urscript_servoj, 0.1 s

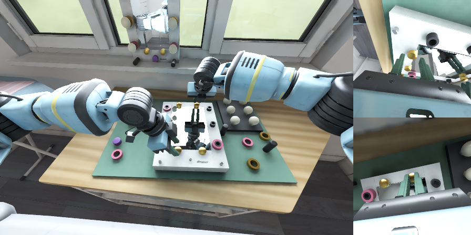R joints 128 16 -101 75 -106 69 62, 682 -67 86, 44 1 -90, 3 -100 1, 13. L joints 117 35 -88 121 87 -66 -3, 424 23 81, 2 -44 -90, 100 3 0, 38. Torso joints 317. Base. Camera 221 5 457, 67 5 -74, 7 -100 0
servoj([2.2273, 0.2733, -1.7575, 1.3108, -1.8577, 1.2057, 1.0882]) # right
rq_move(226) # right
servoj([2.0450, 0.6076, -1.5309, 2.1059, 1.5101, -1.1471, -0.0493]) # left
rq_move(166) # left
set_torso([0.317])
set_base([0.000, 0.000, 0.0000])

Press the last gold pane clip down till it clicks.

servoj([2.2216, 0.2632, -1.7559, 1.2841, -1.8551, 1.2001, 1.0727]) # right
servoj([2.0839, 0.6628, -1.5129, 2.1283, 1.5896, -1.2263, -0.1282]) # left
rq_move(127) # left
set_base([0.000, 0.000, 0.0002])
